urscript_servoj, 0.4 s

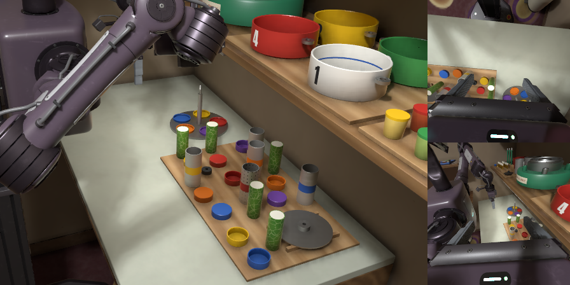R joints 88 119 -41 116 -76 87 -122, 255 -318 528, 21 91 -36, 98 -22 0, 110. L joints 158 34 -118 140 -55 45 -164, 290 106 303, 0 0 -100, 0 100 0, 110. Torso joints 729. Base. Camera -87 -1142 827, 40 77 -50, 90 -43 5
servoj([1.5339, 2.0737, -0.7183, 2.0238, -1.3305, 1.5215, -2.1299]) # right
rq_move(0) # right
servoj([2.7608, 0.5960, -2.0663, 2.4392, -0.9571, 0.7920, -2.8626]) # left
rq_move(0) # left
set_torso([0.729])
set_base([0.000, 0.000, 0.0000])

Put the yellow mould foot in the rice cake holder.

servoj([1.5272, 2.0776, -0.7163, 2.0223, -1.3304, 1.5247, -2.1358]) # right
servoj([2.7603, 0.5933, -2.0639, 2.4387, -0.9559, 0.7926, -2.8596]) # left
set_base([-0.009, -0.060, -0.0017])
